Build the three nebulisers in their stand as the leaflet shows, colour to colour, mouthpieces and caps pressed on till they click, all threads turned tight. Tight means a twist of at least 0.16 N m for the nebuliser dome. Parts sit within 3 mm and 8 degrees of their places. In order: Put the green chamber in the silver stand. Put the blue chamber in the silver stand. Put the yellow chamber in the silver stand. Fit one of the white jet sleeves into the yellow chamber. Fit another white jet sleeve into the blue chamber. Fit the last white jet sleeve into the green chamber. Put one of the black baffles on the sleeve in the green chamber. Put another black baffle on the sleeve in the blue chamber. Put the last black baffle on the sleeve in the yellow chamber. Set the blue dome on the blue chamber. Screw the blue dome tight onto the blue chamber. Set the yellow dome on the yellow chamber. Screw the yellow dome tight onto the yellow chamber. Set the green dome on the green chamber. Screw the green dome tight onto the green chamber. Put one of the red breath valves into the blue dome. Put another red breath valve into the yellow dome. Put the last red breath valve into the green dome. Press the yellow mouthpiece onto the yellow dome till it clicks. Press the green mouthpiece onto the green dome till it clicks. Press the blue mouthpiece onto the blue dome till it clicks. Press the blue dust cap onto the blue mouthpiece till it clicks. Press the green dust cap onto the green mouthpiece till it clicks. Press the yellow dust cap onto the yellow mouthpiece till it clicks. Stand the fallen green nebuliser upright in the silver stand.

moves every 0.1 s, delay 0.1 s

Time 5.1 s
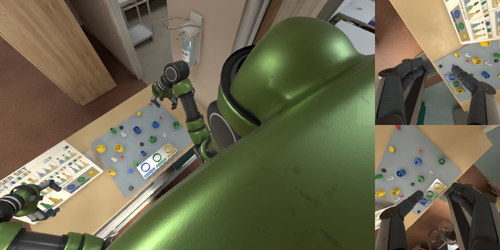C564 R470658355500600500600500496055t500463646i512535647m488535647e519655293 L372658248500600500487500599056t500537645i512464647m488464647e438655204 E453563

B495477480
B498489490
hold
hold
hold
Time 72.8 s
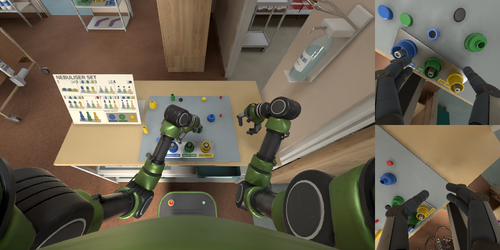C561 R569662337500600500570500429034t500474645i512525647m488525646e558655258 L499678336495600496588506548098t500559646i512444646m488444647e450655259 E500560

L489514561504504495500t500489500i500512496m500512496
L490517549504504496500t500489495i500512491m500512491
L493518532503504496500t500489491i500513485m500513485
L496515518t500487484i500511487m500512487
L498510507502502498500t500488487i500509492m500510492
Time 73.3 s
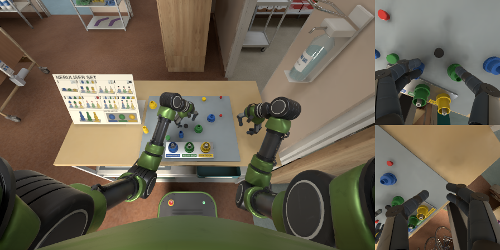C561 R569662337500600500570500429034t500474645i512525647m488525646e558655257 L495683358501600500590499543061t500542642i512464638m488463639e452651272 E500560

L499505503t500490492i500503497m500503497
Lt500496497i500503499m500503499
Li500501500m500501500
Lt500498499i500502500m500503500
Lt500499500m500501500
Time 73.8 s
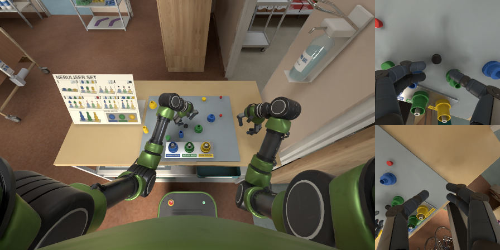C561 R569662337500600500570500429034t500474645i512525647m488525646e558655258 L495686361503600501591497541039t500529629i512472630m488473631e452651272 E500560

Lt500498500m500501500
Lt500499500
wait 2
L499509499
L499519499
L500530498
L500535498
L500533498
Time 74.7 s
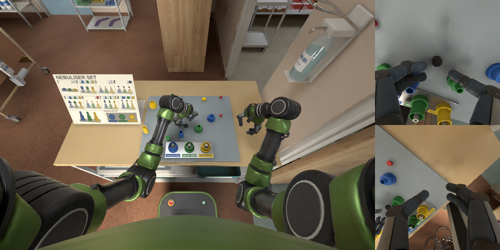C561 R569662337500600500570500429034t500474645i512525647m488525646e558655258 L495691361503600501591497541037t500528629i512473630m488473631e451652272 E500560

L499526499
L499515499
hold
hold
L500500499
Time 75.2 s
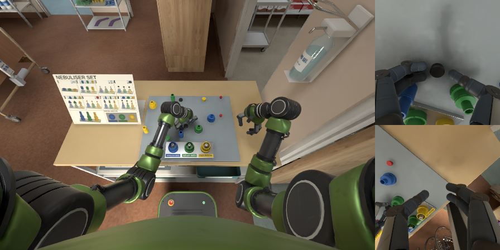C561 R569662337500600500570500429034t500474645i512525647m488525646e558655258 L495701360503600501591497541037t500528629i512473630m488473631e451652270 E500560

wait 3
L499500500
Lt500495500i500505500m500505500
hold
L500500499i500505500m500505500
Lt500495500i500505500m500505500
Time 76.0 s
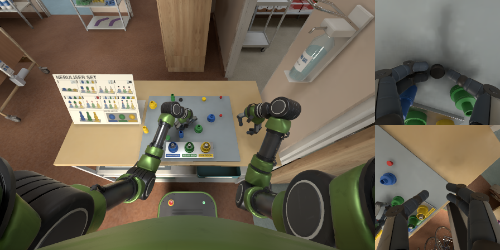C561 R569662337500600500570500429034t500474645i512525647m488525646e558655258 L495701360503600501591497541030t500524629i512477630m488477631e451652270 E500560

Lt500495500i500505500m500505500
Li500505500m500505500
Lt500495500i500505500m500505500
Lt500500501i500500501m500501500
Lt500498499i500501499m500501499
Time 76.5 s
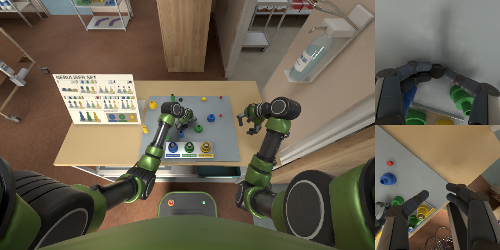C561 R569662337500600500570500429034t500474645i512525647m488525646e558655258 L495701360503600502591497541020t500520630i512482631m488483631e451652270 E500560

Lt500497497i500502498m500502498
L499501499
Lt500496498i500503499m500503499
hold
hold
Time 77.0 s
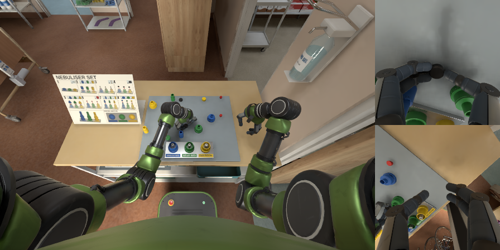C561 R569662337500600500570500429034t500474645i512525647m488525646e558655258 L495701360503600501591497541020t500519628i512482630m488483630e451652270 E500560

L499490499
L500479497
L501463491
L502452481
L504451465
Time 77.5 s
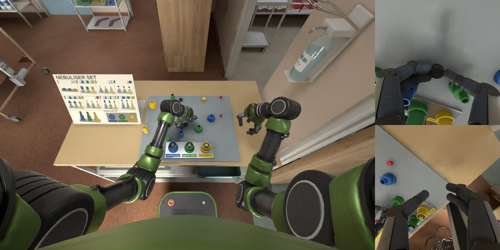C561 R569662337500600500570500429034t500474645i512525647m488525646e558655257 L495694359503600502591497541019t500519628i512482631m488483631e451652270 E500560

L506457450
L508471437
L508483431
L508493433
L507500440
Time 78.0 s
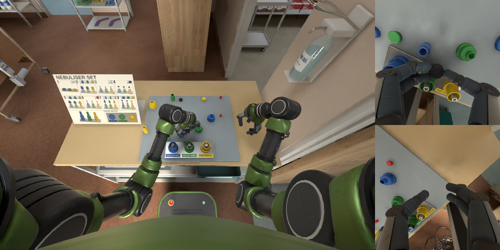C561 R569662337500600500570500429034t500474645i512525647m488525646e558655258 L498681338503600502591497541019t500519628i512482631m488483631e448655258 E500560

L505505455
L504508470
L502507484
L501505492499500500500
hold
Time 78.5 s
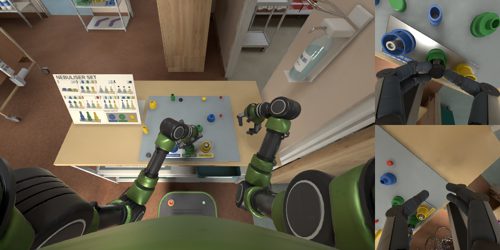C561 R569662337500600500570500429034t500474645i512525647m488525646e558655258 L500683324502600502591497541019t500519628i512482631m488483631e443657245 E500560

hold
hold
hold
Lt500497500
hold
hold
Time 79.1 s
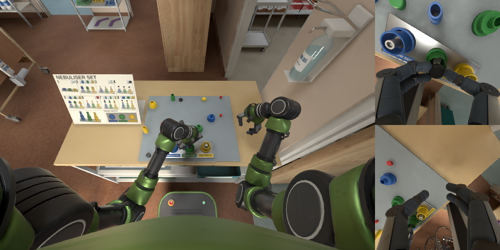C561 R569662337500600500570500429034t500474645i512525647m488525646e558655258 L500683323502600501591497541019t500519629i512482631m488483631e443657245 E500560

L500501499
L500502499
L500504499
L499506499
L499507499
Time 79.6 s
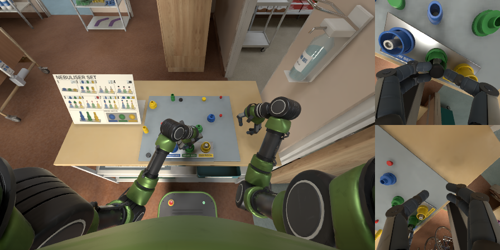C561 R569662337500600500570500429034t500474645i512525647m488525646e558655258 L500684324502600501591497541020t500519630i512482631m488482631e443657244 E500560

L499508499
L499507499
hold
hold
hold
